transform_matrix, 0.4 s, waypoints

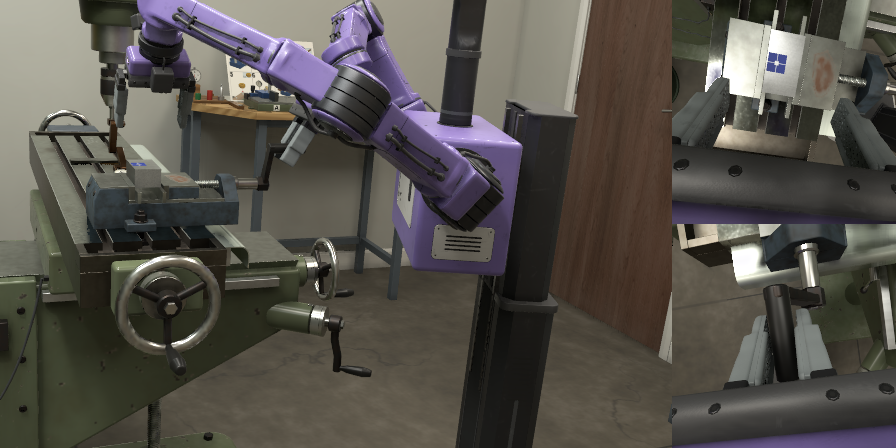R 364 53 1072, 47 19 -86, 36 -93 -1, 24. L 595 155 1141, 15 -40 -90, -93 -36 0, 94. Base. Camera 374 1550 1364, -7 -96 -27, -100 5 8
right matrix: 0.802 0.362 0.474 0.364 0.308 -0.932 0.190 0.053 0.511 -0.007 -0.860 1.072; gripper: 0.024
left matrix: 0.325 -0.934 0.150 0.595 -0.844 -0.358 -0.398 0.155 0.426 0.002 -0.905 1.141; gripper: 0.094
base: 0.000 0.000 0.000

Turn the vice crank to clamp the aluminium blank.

right matrix: 0.803 0.359 0.475 0.397 0.309 -0.933 0.183 -0.029 0.509 0.000 -0.861 1.050; gripper: 0.020
left matrix: 0.325 -0.934 0.149 0.596 -0.845 -0.357 -0.397 0.154 0.424 0.002 -0.906 1.140
base: 0.000 0.000 -0.001
